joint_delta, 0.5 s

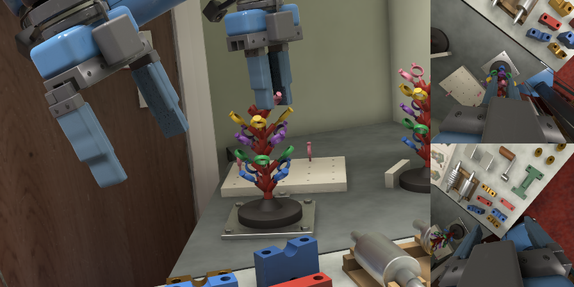R joints -2 -8 130 0 -102 31, 433 -205 213, 34 1 -94, -46 -87 -18, 94. L joints -13 23 89 3 -108 -38, 564 95 190, 5 -7 -100, -78 -62 0, 22. Torso joints 788. Base. Camera 548 -781 350, -8 97 -24, 99 5 -11

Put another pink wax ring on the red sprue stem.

L496509497501495505506
